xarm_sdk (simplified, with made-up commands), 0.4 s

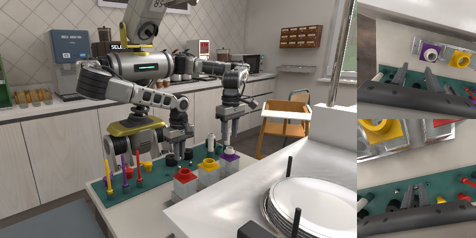R 359 -16 892, 0 0 -100, 2 -100 0, 13. L 456 152 965, 0 0 -100, 1 -100 0, 44. Base. Camera 977 -457 1279, -78 56 -30, 59 81 -2
right.set_servo_cartesian([359.3, -15.6, 891.9, 179.9, 0.0, 1.2])
right.set_gripper_position(97)
left.set_servo_cartesian([456.3, 151.7, 964.9, 180.0, -0.3, 0.5])
left.set_gripper_position(336)
base.move(0.0, 0.0, 0.0)

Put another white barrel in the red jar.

right.set_servo_cartesian([421.7, 47.8, 936.1, 179.9, 0.0, 1.2])
right.set_gripper_position(77)
left.set_servo_cartesian([388.1, 222.2, 967.9, 180.0, -0.1, 0.6])
base.move(-0.1, 0.0, 0.0)
